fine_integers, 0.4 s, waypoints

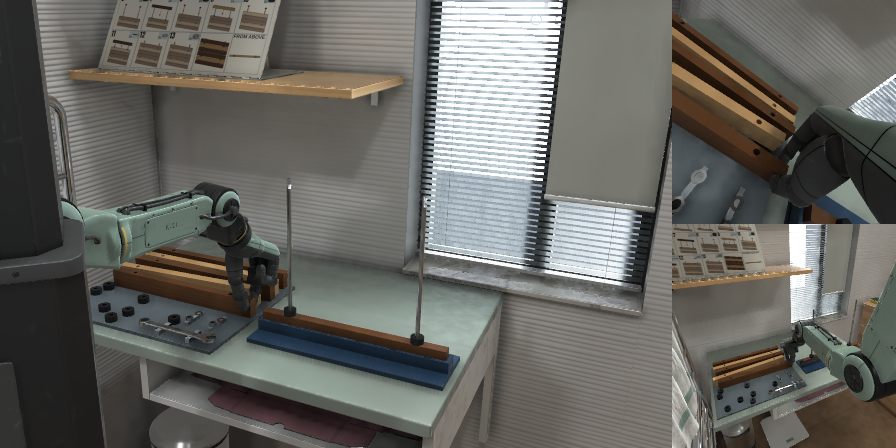R 435 -408 787, 0 0 -100, 68 -74 0, 5, tips 20 38 148, 22 72 150, 8 53 77, -14 50 68. Base. Camera -745 -152 1342, 89 -33 -31, -34 -94 1
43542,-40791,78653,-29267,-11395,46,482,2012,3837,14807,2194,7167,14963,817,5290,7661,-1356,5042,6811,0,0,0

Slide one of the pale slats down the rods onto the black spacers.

43435,-40687,78579,-29341,-11208,46,681,1976,3661,14744,2175,7400,15013,817,5194,7756,-1352,5009,6869,-1,1,-6
